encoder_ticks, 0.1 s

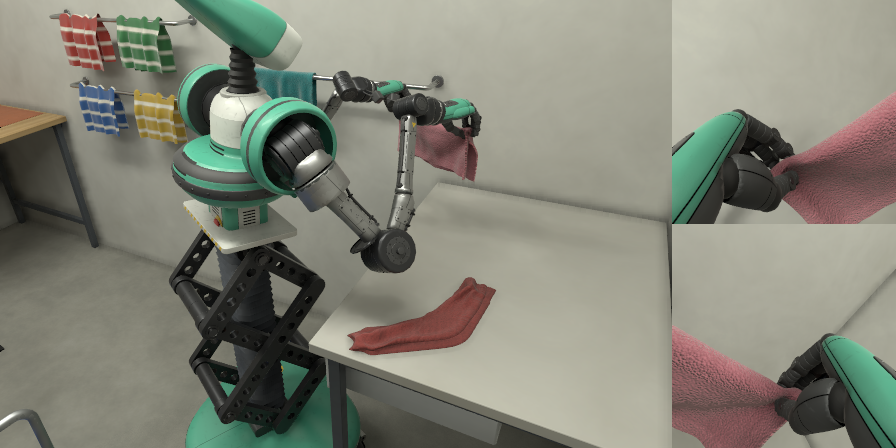R joints 30 28 -9 134 12 -84 26, 527 -209 520, 54 0 -84, 84 -1 54, 0, tips 10 42 123, 18 56 126, 2 56 126, -12 52 120, -27 51 109. L joints 39 2 -37 123 -19 -92 31, 524 21 517, 54 1 -84, -84 0 -54, 1, tips 17 -41 123, 24 -58 126, 4 -56 125, -12 -52 120, -27 -54 109. Torso joints 282. Base. Camera -405 -1077 976, 46 74 -50, 84 -54 -4
2388,2369,1943,3568,2187,1094,2342,0,10,42,123,18,56,126,2,56,126,-12,52,120,-27,51,109,2497,2073,1632,3446,1833,1001,2401,1,17,-41,123,24,-58,126,4,-56,125,-12,-52,120,-27,-54,109,282,0,0,2048

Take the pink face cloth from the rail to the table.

2409,2367,1941,3488,2198,1147,2323,0,19,68,110,19,36,118,4,46,121,-12,52,120,-27,51,109,2563,2107,1603,3356,1885,1037,2470,0,19,-67,110,20,-40,118,4,-49,121,-12,-52,120,-27,-54,109,282,0,0,2048
